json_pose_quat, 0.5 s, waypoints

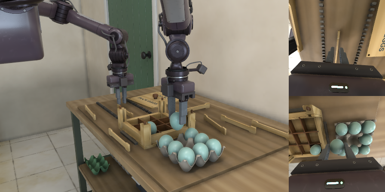R 465 -226 119, 0 1 -100, -4 -100 -1, 44. L 485 199 65, 0 0 -100, 100 -6 0, 16. Base. Camera -20 -838 416, 50 82 -28, 85 -52 -3
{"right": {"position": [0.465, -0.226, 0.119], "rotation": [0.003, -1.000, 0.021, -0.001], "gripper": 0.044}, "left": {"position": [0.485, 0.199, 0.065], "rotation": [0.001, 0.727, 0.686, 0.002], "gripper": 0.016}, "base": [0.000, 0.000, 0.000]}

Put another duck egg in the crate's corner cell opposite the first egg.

{"right": {"position": [0.528, -0.057, 0.108], "rotation": [0.002, -1.000, 0.021, -0.001], "gripper": 0.035}, "left": {"position": [0.486, 0.200, 0.065], "rotation": [0.001, 0.727, 0.686, 0.001]}}
